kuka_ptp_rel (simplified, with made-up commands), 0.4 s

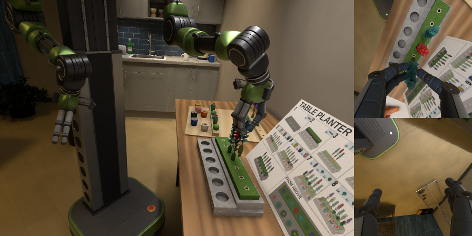R joints -2 -41 117 1 -107 34, 138 -267 119, 7 -35 -93, 89 -40 22, 126, tips 0 -75 146, 12 74 147, -12 74 147. L joints -21 29 63 -38 -90 -94, 624 77 207, -3 -3 -100, 41 91 -4, 15, tips 0 16 144, 12 -16 146, -12 -17 146. Torso joints 828. Base. Camera 796 -467 453, -58 71 -40, 75 65 6

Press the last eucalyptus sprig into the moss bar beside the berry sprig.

R: PTP_REL {A1 -0.10, A2 -0.02, A3 0.02, A4 0.04, A5 0.01, A6 0.10}
L: PTP_REL {A1 0.02, A2 0.34, A3 -2.50, A4 -0.06, A5 1.73, A6 1.32}
L: GRIP(0.3)
